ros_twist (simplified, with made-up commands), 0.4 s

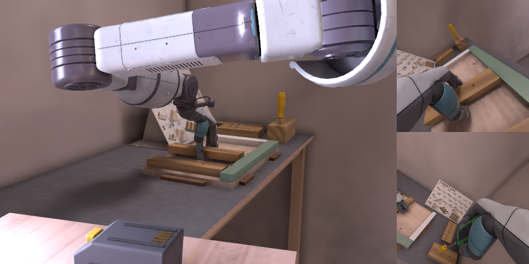R 731 -389 1314, -1 1 -100, 88 47 0, 35, tips 8 27 152, 30 78 153, 9 87 155. L 655 64 894, 0 0 -100, -48 87 0, 68, tips 21 -38 153, 31 -127 154, 6 -127 154. Base. Camera -449 855 1259, 80 -56 -21, -57 -82 0

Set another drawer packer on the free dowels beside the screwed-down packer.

right_twist: {linear: {x: 0.000, y: 0.000, z: 0.000}, angular: {x: 0.00, y: 0.00, z: 0.00}}
right_gripper: {position: 0.020}
right_thumb: {thumb_x: 0.000, thumb_y: 0.000, thumb_z: 0.000}
right_index: {index_x: 0.000, index_y: 0.000, index_z: 0.000}
right_middle: {middle_x: 0.000, middle_y: 0.000, middle_z: 0.000}
left_twist: {linear: {x: -0.001, y: 0.001, z: 0.018}, angular: {x: 0.00, y: 0.00, z: 0.00}}
left_gripper: {position: 0.068}
left_thumb: {thumb_x: 0.000, thumb_y: 0.000, thumb_z: 0.000}
left_index: {index_x: -0.003, index_y: 0.006, index_z: 0.003}
left_middle: {middle_x: 0.000, middle_y: 0.000, middle_z: 0.000}
cmd_vel: {linear: {x: 0.000, y: 0.000}, angular: {z: 0.000}}
